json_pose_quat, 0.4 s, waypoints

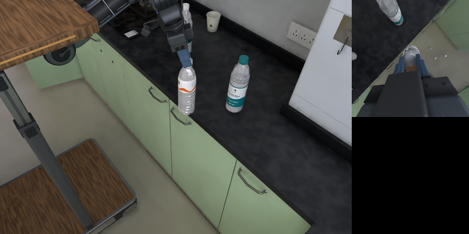R 583 -438 1092, 24 -18 -95, -58 -82 0, 30. Camera 100 -1005 1643, 41 53 -74, 79 -62 -1
{"arm": {"position": [0.583, -0.438, 1.092], "rotation": [0.048, 0.942, -0.299, 0.144], "gripper": 0.030}}

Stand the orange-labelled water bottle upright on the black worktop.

{"arm": {"position": [0.699, -0.347, 1.089], "rotation": [0.040, 0.948, -0.279, 0.145], "gripper": 0.020}}
